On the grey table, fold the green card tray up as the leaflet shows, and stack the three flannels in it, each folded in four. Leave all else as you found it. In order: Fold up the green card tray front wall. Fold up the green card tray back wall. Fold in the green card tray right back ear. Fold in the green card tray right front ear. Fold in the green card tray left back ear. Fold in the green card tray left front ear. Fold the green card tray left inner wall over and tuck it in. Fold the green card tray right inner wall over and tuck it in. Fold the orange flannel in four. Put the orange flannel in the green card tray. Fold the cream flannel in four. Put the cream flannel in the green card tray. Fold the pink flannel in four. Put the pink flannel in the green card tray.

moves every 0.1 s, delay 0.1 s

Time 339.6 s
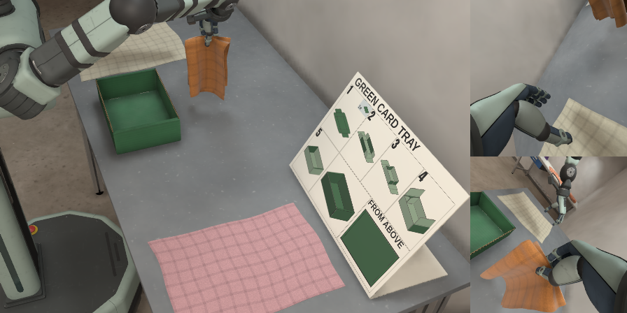C542 R485685567500600500465500594000t517533604i518546605m503541606r489539602e452623490 L443707635500600499401500485071t512502604i518419605m504420605r490418602e376603621

R501500482
R501500479
R501500476500499500500
R499500473
R498501471500499500500
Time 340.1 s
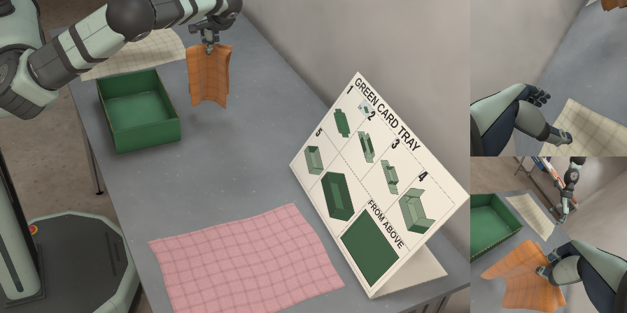C542 R486686556500600500464500593000t517533604i518546605m503541606r489539602e452622481 L443707635500600499401500485071t512502604i518419605m504420605r490418602e376603621

R497501470
R496502470499499500500
R494502470499498500500
R493502471
R492503472500499500500
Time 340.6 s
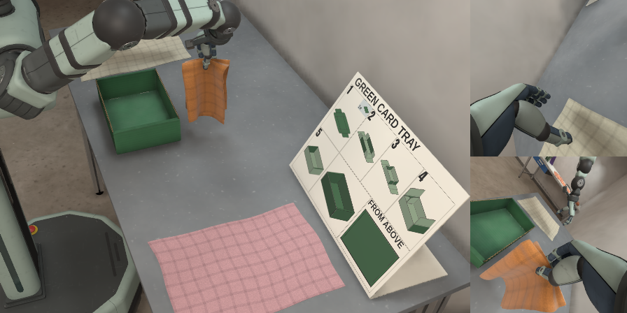C542 R484687541500600499462500592000t517533604i518546605m503541606r489539602e448619469 L443707635500600499401500485071t512502604i518419605m504420605r490418602e376603621

R490504472500498500500
R489504473
R488504473500498500500
R486505474
R484506475499498500500
